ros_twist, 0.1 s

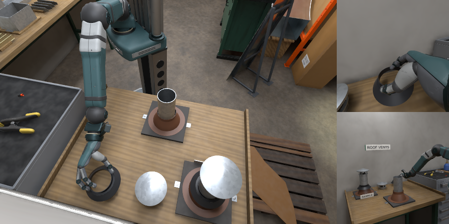R 495 681 75, -8 80 -60, 98 17 10, 66, tips 16 6 125, 21 76 126, 3 98 125. Base. Camera 382 941 729, -32 -47 -82, -83 55 1

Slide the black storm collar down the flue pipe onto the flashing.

twist: {linear: {x: -0.131, y: -0.041, z: 0.176}, angular: {x: 0.01, y: 0.00, z: 0.12}}
gripper: {position: 0.054}
thumb: {thumb_x: -0.001, thumb_y: -0.031, thumb_z: 0.002}
index: {index_x: 0.002, index_y: 0.021, index_z: 0.002}
middle: {middle_x: -0.001, middle_y: 0.015, middle_z: 0.004}
cmd_vel: {linear: {x: 0.000, y: 0.000}, angular: {z: 0.00}}
